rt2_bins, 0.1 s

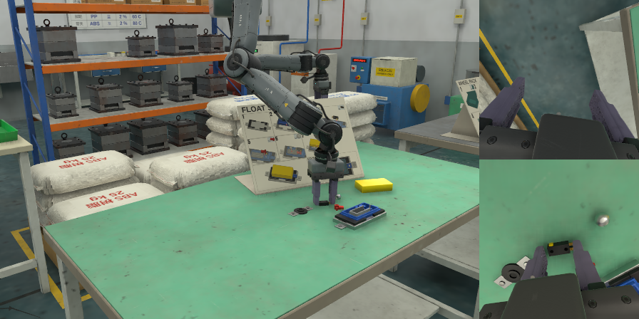R 196 -576 19, 0 0 -100, 100 3 0, 39. L 437 255 147, 5 0 -100, 0 -100 0, 94. Base. Camera -194 -1749 522, 11 95 -29, 99 -12 -1

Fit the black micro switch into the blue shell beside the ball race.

0 128 128 128 128 128 128 199 128 128 128 128 128 128 0 128 128 128
